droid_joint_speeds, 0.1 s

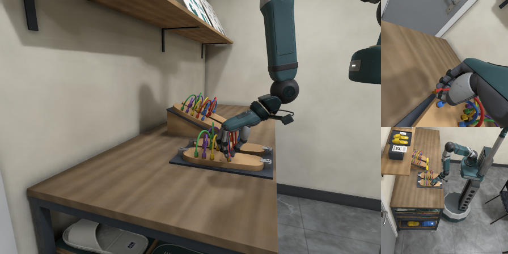R joints -27 59 132 -57 -6, 433 205 67, 18 2 -98, 83 53 16, 2, tips 14 38 124, 24 55 126, 6 56 124. Torso joints 784. Base. Camera 219 822 307, 48 -84 -25, -87 -50 1

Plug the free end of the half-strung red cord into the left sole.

[0.02, 0.00, -0.17, 0.11, -0.62, 1.00, 0.000, 0.000, 0.000, 0.000, 0.000, 0.000, 0.000, 0.000, 0.000, 0.000, 0.000, 0.000, 0.00]
